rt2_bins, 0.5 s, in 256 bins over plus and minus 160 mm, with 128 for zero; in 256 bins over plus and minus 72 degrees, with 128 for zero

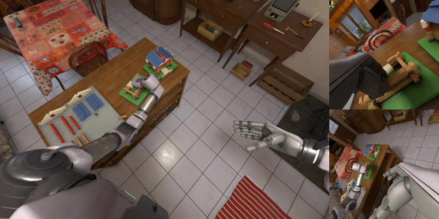R 399 -174 428, -50 80 -33, 77 24 -59, 96, tips 15 -12 123, 26 105 124, 5 106 125, -16 106 122, -40 102 103. L 532 418 93, 1 13 -99, -7 -99 -13, 8, tips 15 -34 124, 21 -57 125, 5 -57 125, -12 -42 56, -28 -39 51. Base. Head 30 69. Camera 209 28 838, 32 18 -93, 50 -87 0

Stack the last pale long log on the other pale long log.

0 128 128 128 128 128 128 0 128 128 128 128 128 128 128 128 128 128 128 128 128 128 128 128 129 118 128 128 128 255 128 128 128 128 128 128 128 128 128 128 128 128 128 128 128 128 128 128 128 128
